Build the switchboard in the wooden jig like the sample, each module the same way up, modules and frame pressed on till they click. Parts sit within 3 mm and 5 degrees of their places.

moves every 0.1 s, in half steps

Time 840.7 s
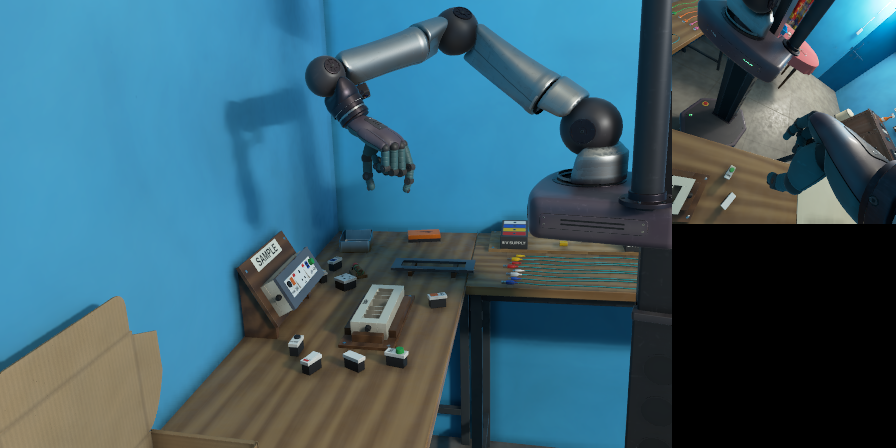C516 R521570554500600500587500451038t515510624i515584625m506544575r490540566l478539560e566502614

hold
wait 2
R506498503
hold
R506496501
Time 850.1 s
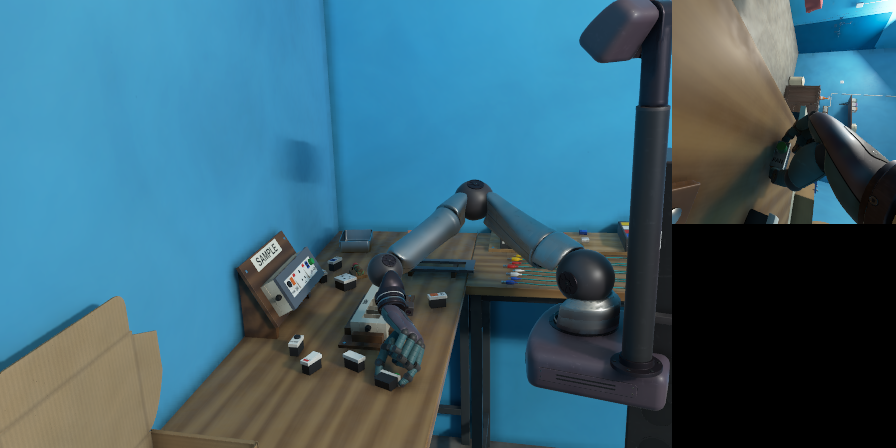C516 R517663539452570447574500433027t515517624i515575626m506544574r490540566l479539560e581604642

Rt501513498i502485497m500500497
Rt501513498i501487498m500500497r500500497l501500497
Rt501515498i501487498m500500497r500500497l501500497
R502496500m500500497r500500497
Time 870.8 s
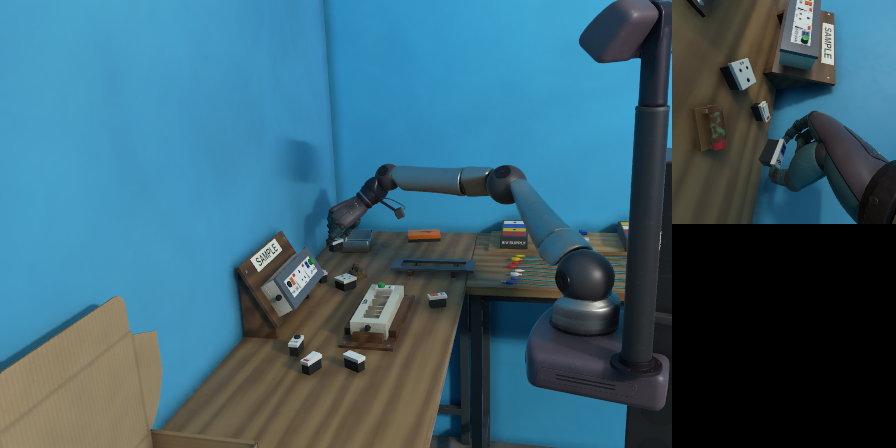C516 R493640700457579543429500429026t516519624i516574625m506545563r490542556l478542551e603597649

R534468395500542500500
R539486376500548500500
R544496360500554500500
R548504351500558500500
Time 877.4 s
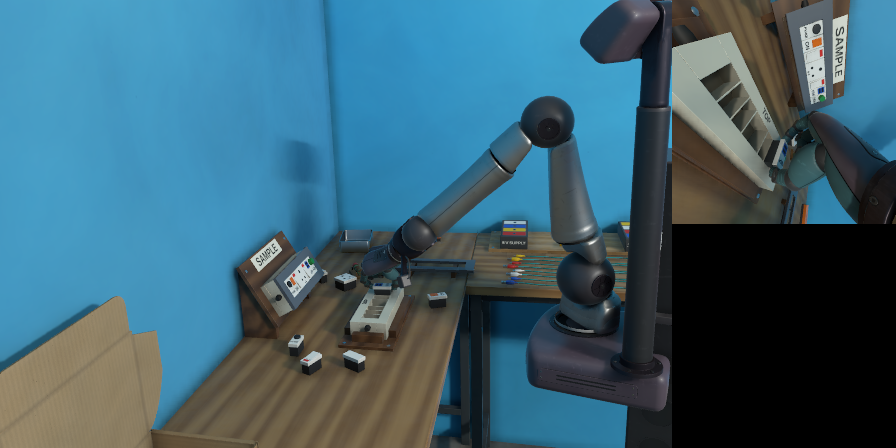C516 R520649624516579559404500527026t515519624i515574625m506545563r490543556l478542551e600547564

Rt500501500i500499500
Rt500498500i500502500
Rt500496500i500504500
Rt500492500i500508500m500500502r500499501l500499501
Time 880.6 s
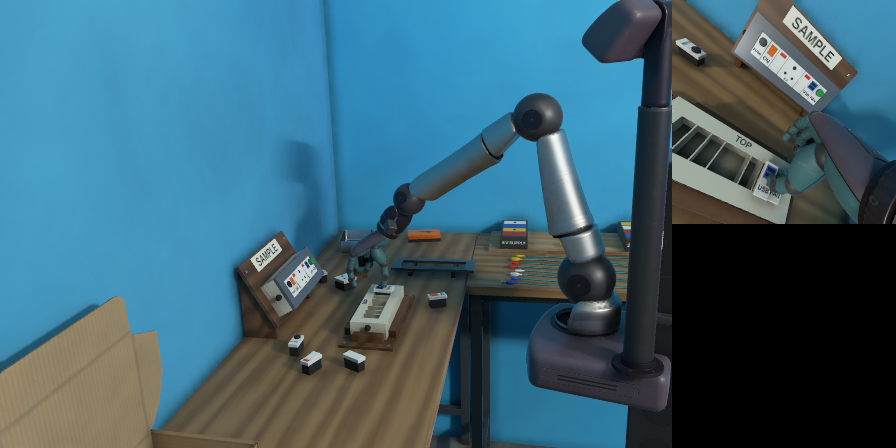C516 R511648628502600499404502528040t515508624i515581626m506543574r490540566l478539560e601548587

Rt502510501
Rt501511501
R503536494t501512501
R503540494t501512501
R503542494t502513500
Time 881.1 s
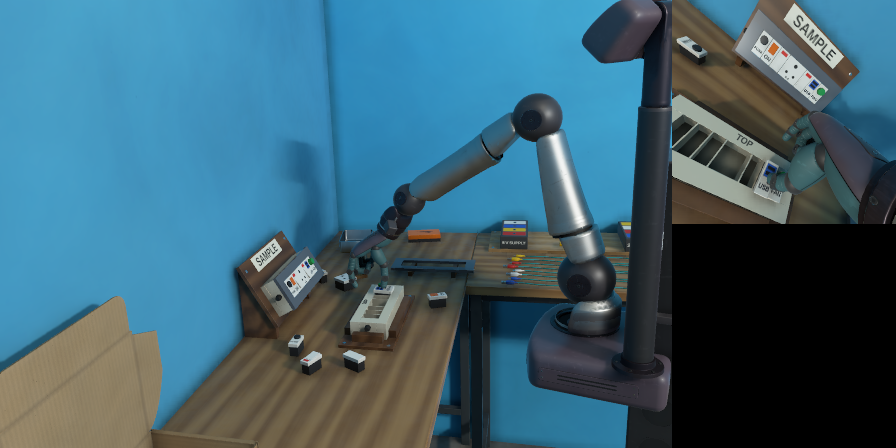C516 R512649628503600499404503528036t514511625i515581626m506543574r490540566l478539560e601548588

Rt502511500
hold
Rt502511500
hold
Rt502512500
R498524498
R496498504
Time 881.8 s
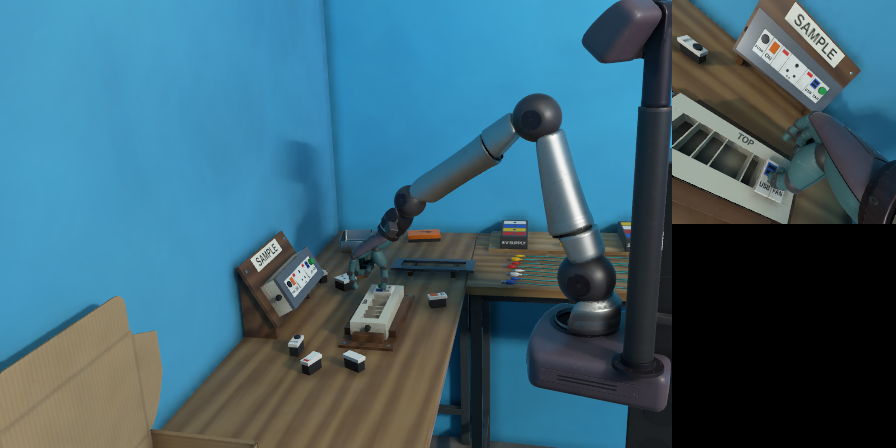C516 R512649628503600499404503528035t514512625i515581626m506543574r490540566l478539560e601548588

R488474519501504506500t503509500i500502500
R465460556503518506500t503509499
R449456595504530504500t500497500
R434470621502542502500t498491500
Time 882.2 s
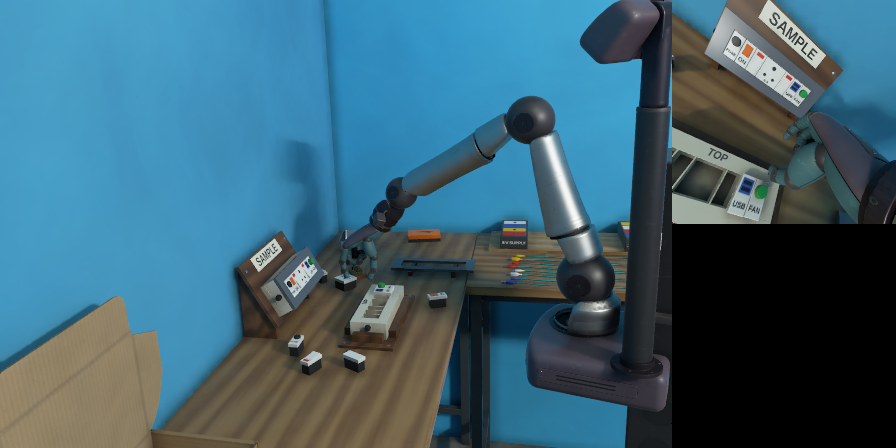C516 R506644638501600500408501538030t517519624i515583626m506543574r490540566l478539560e599549588

R428484635502548502500t498491500
R426494638502552502500
R426496638502554502500t499497500
R426498636502554500500
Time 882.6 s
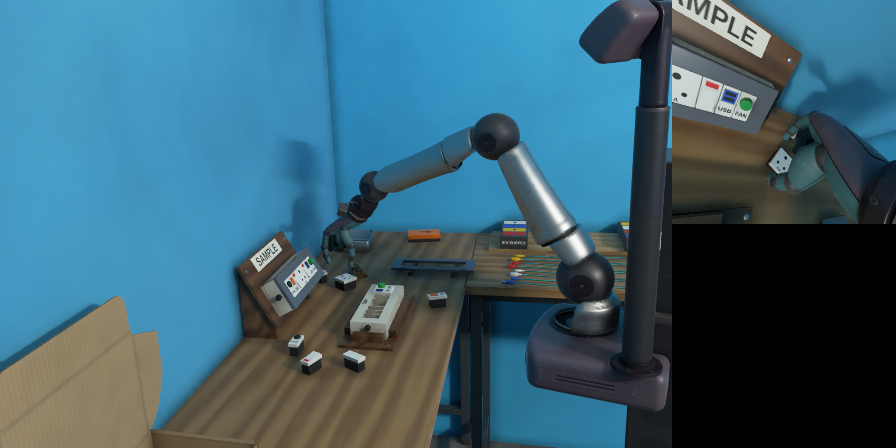C516 R493643661500600499423501563037t515511624i515583626m506543574r490540566l478539560e582557593

R428500635502552500500t500499500
R433508623502544500500
R444518604502536500500
R464528570502524500500
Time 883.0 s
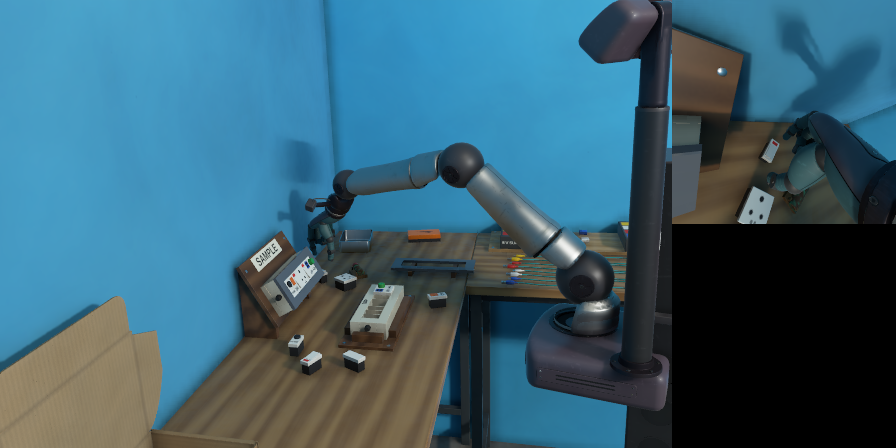C516 R482645680501600499440501580038t515510624i515583626m506543574r490540566l478539560e565572600

R481530538
R494522513502506502500
hold
hold
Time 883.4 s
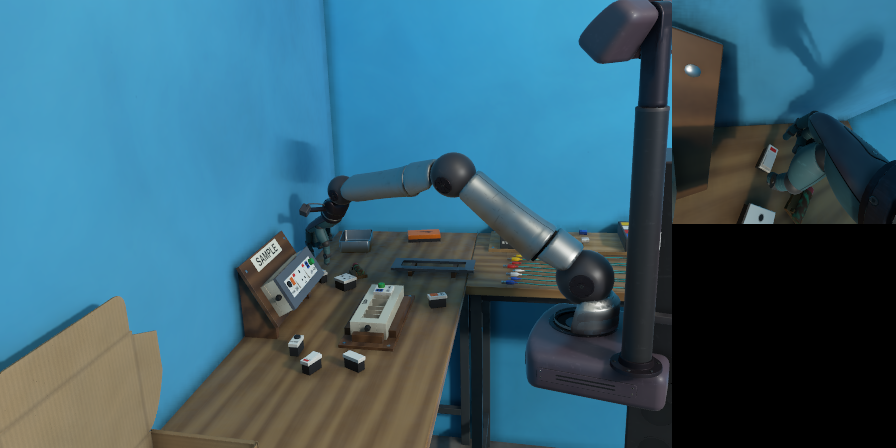C516 R480648683500600500444500583038t515510624i515583626m506543574r490540566l478539560e561578602

hold
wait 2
R502504500
R500524500
R500546500
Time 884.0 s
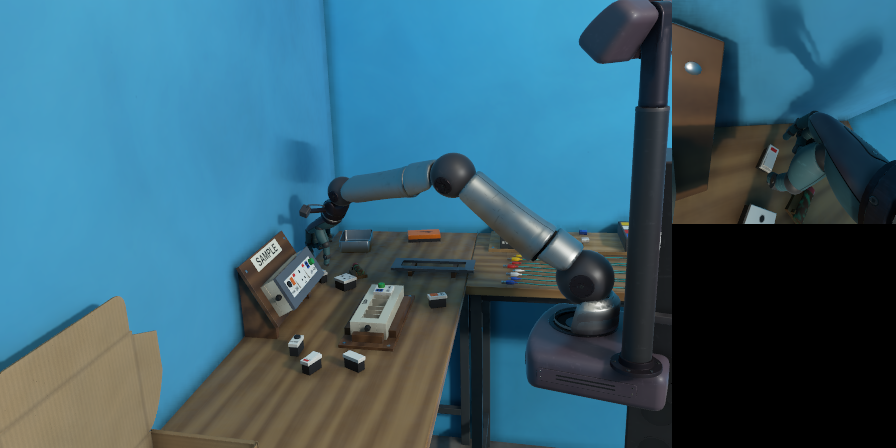C516 R480649684500600500444500583038t515510624i515583626m506543574r490540566l478539560e561578602

R500550498
R502538498
R502522500
R502514500t500506500i500495500
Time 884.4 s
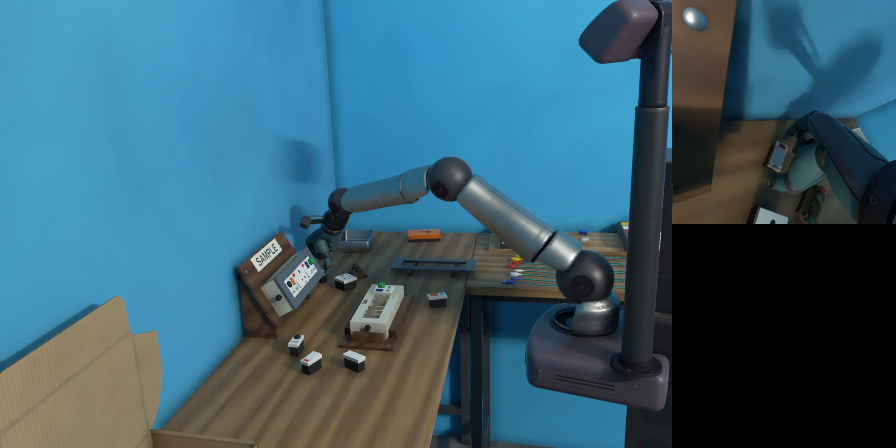C516 R480656683500600500444500583038t515510624i515583626m506543574r490540566l478539560e560580603

Rt500512500i500489500
R502506500i500489500
Rt500502500i500498500
Rt500503499i501495499r500500499l500500499
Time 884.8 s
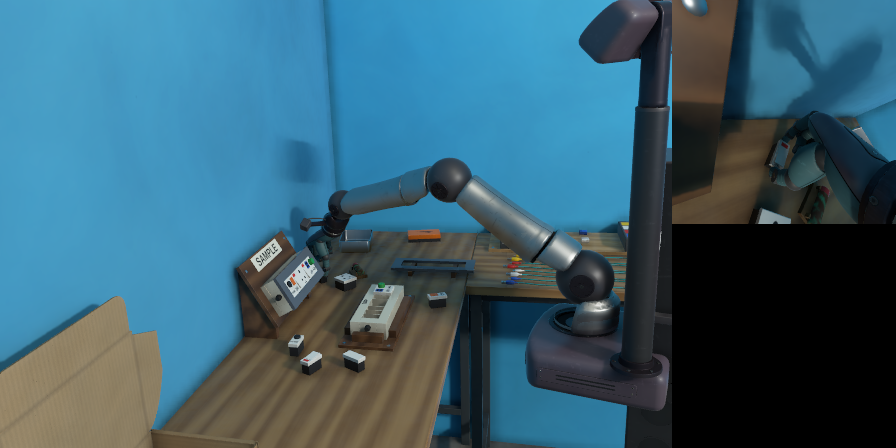C516 R480658683500600500444500583027t515518625i515576626m506543574r490540566l478539560e559581603

Rt500508498i501490498m500500497r500500497l501500497
Rt501512498i502487498
Ri501488498m500500497r500500497
Rt501513498i501487498m500500497r500500497l501501497
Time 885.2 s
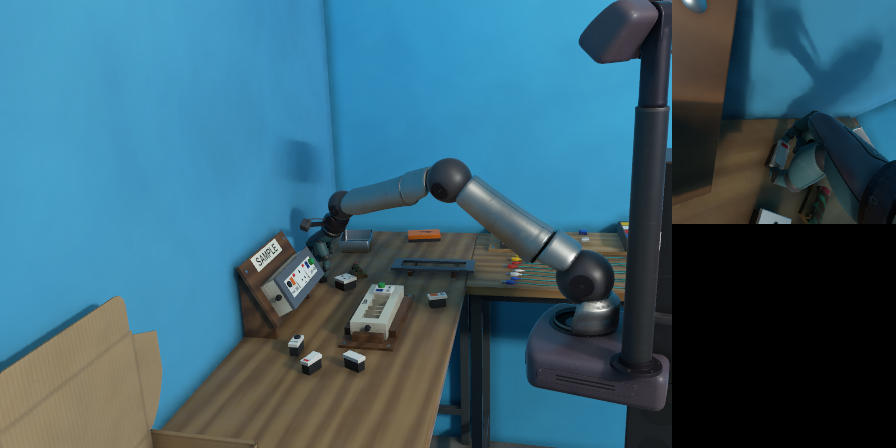C516 R480658684500600500444500583025t515519624i515574625m506543571r490540564l479539557e559581603

R504486498m500500497r500500497
R504466498m500500497r500500497
R507432495500496500500m500500497r500500497l500500498
R512398483500488500500
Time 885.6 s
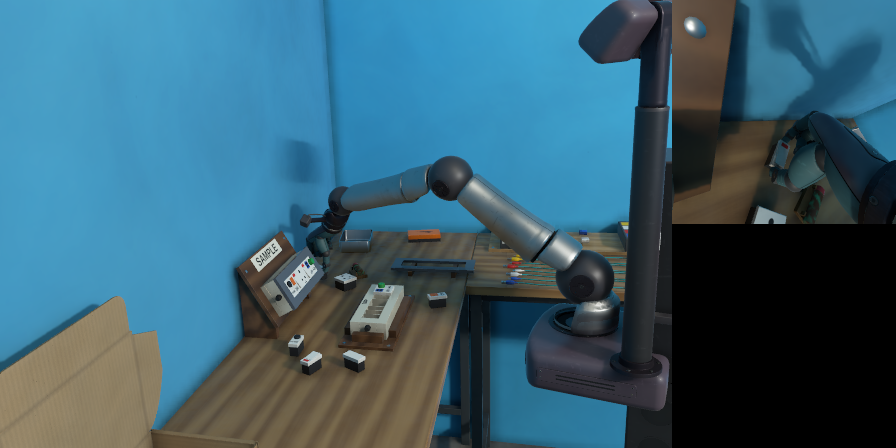C516 R480654683500600500443500582025t515519624i515574625m506544567r490540560l479540554e560579602

R527390457500478500500m500500497r500501497l500500498
R549414421500470500500
R567450389500464500500
R578476370500460500500m500501498r499501499l500501499
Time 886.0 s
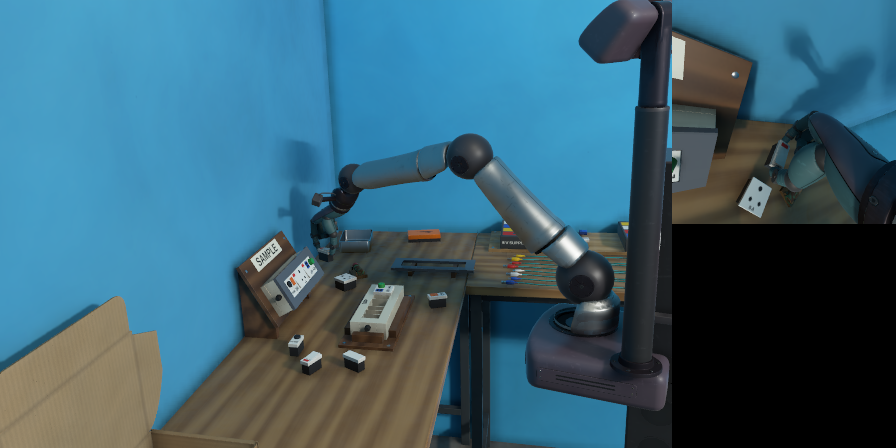C516 R487639673500600500432500573025t515519624i515574625m506544565r491541558l479540552e572565597

R582490363500458500500
R584498363500458500500
R584500363498458498500m500501499r500501499l500501499
R584500363498458498500
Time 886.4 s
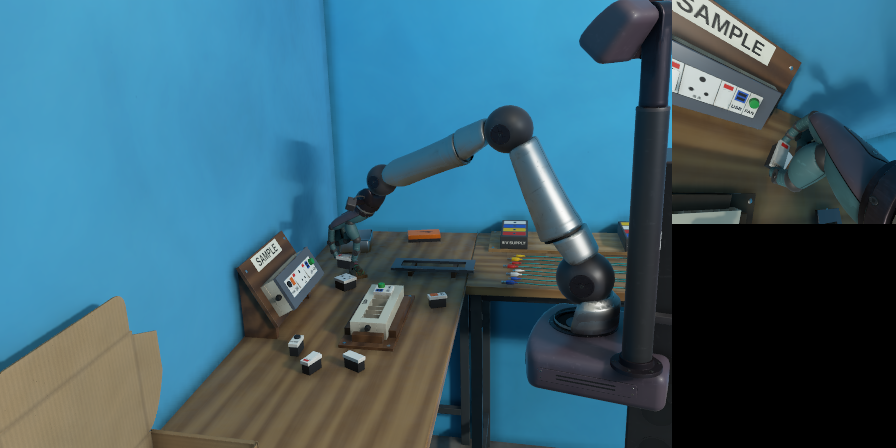C516 R500638650499600501417499555025t515519624i515574625m506545563r490541557l478541552e590552588

R582500363498460500500
R584500365500462500500
R575506378500468500500
R562516400498474500500
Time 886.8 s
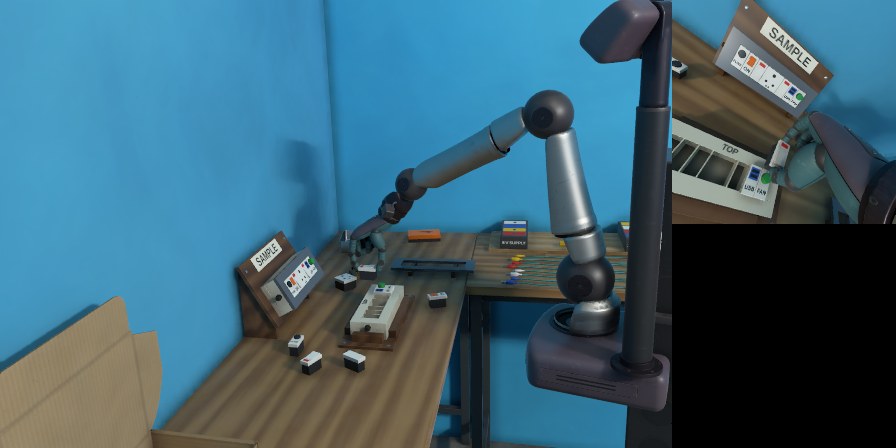C516 R513638628499600501406499535026t515519624i515574625m506545562r490542556l478542551e608545581

R542526432498484498500
R524530465
R512526485
hold
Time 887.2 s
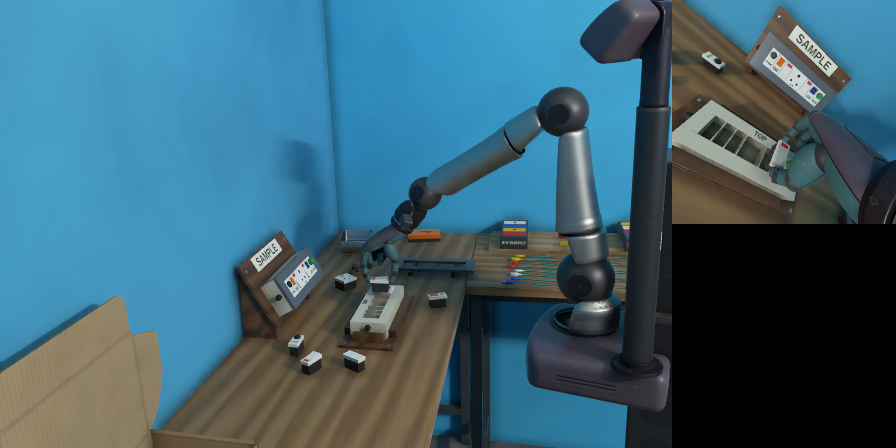C516 R519643619500600500404500529026t515519624i515574625m506545562r490542556l478542551e612544579

hold
R502500500
hold
hold
R500500500500498502500
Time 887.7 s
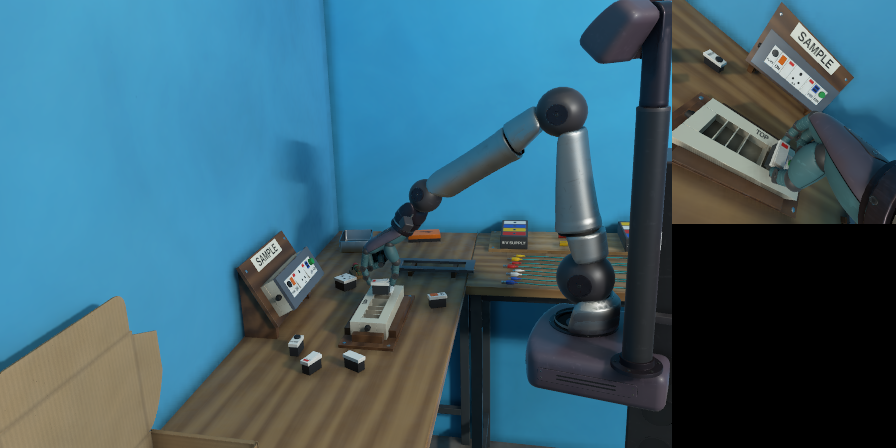C516 R519644619500600500404500529026t515519624i515574625m506545562r490542556l478542551e611544579

R500502500
R500506500
R502510498
R502512498
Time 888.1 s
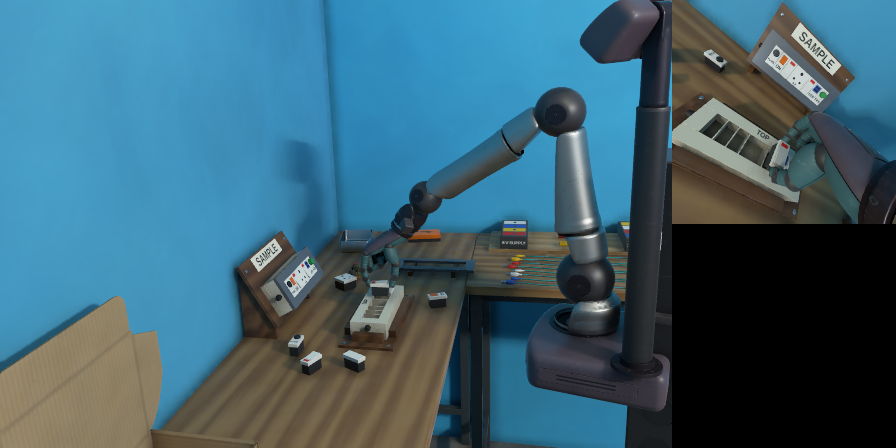C516 R518645619500600500404500528026t515519624i515574625m506545562r490542556l478542551e611544579

R502514500
R502514500
R502514500
R502512500
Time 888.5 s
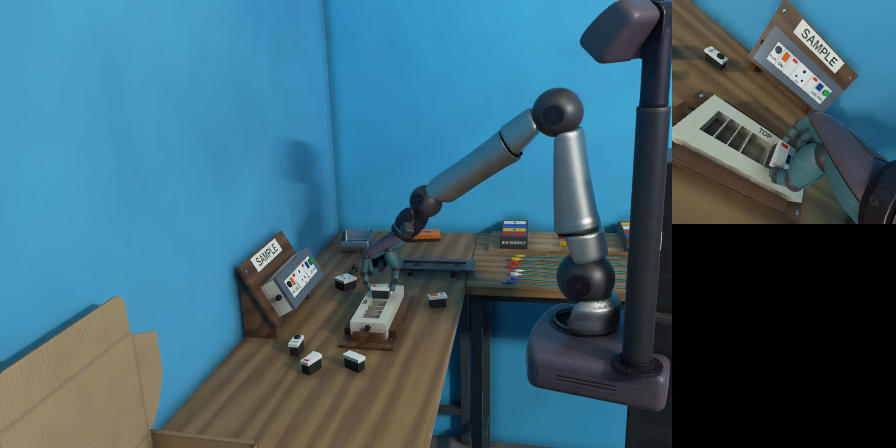C516 R518647619500600500404500528026t515519624i515573625m506545562r490542556l478542551e610545580

R502514500
R502512500
R502514500
R502514500
